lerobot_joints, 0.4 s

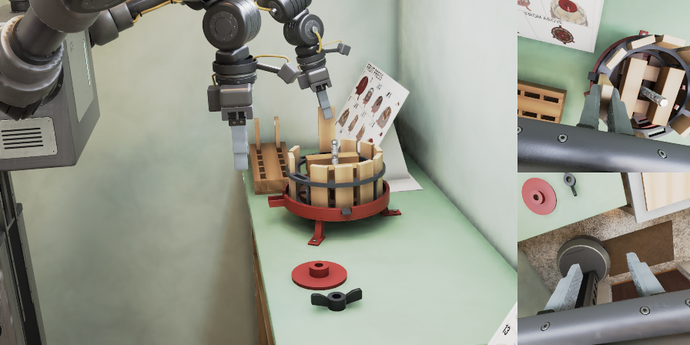R joints 139 49 -128 122 -76 27 -19, 430 -358 330, 0 0 -100, -8 -100 0, 60. L joints 111 17 -122 78 -61 12 -28, 668 200 236, 24 0 -97, -1 -100 0, 11. Torso joints 770. Base. Camera 385 -1407 676, 6 94 -34, 99 -9 -6
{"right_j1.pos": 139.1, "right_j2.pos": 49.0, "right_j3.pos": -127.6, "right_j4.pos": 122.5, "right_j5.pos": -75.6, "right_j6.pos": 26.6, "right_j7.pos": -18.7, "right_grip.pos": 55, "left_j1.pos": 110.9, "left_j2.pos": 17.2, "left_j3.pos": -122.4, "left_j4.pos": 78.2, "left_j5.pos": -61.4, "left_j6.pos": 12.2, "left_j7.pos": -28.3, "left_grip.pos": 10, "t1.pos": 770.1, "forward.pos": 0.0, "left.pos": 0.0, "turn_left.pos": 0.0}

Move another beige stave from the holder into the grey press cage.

{"right_j1.pos": 139.1, "right_j2.pos": 49.0, "right_j3.pos": -127.6, "right_j4.pos": 122.4, "right_j5.pos": -75.6, "right_j6.pos": 26.6, "right_j7.pos": -18.8, "right_grip.pos": 55, "left_j1.pos": 107.1, "left_j2.pos": 17.8, "left_j3.pos": -122.6, "left_j4.pos": 78.8, "left_j5.pos": -58.7, "left_j6.pos": 8.2, "left_j7.pos": -27.8, "left_grip.pos": 0, "t1.pos": 770.1, "forward.pos": 0.1, "left.pos": 0.0, "turn_left.pos": 0.0}
